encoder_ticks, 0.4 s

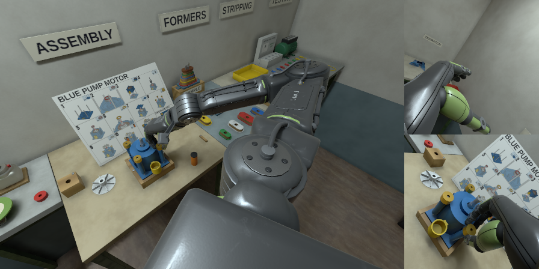R joints 89 102 -105 133 51 -45 44, 362 -377 961, 8 -1 -100, 100 5 7, 15, tips 10 32 125, 23 62 126, 2 63 127, -10 40 66, -21 39 59. L joints 13 109 26 137 43 -73 150, 431 334 1413, 95 -26 -16, -30 -91 -29, 96, tips 15 12 123, 21 -106 124, 4 -106 125, -13 -107 122, -28 -104 102. Torso joints 458. Base. Head -65 45. Camera 53 -75 1429, 30 -63 -71, -91 -43 0
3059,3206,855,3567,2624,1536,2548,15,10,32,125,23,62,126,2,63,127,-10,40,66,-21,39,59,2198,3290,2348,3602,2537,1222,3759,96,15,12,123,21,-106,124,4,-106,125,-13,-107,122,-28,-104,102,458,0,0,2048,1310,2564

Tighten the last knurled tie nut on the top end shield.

3065,3182,843,3590,2545,1470,2697,1,18,62,113,21,47,120,4,50,122,-10,40,66,-21,39,59,2198,3290,2347,3601,2537,1222,3758,96,15,12,123,21,-106,124,4,-106,125,-13,-107,122,-28,-104,102,458,0,0,2048,1311,2564
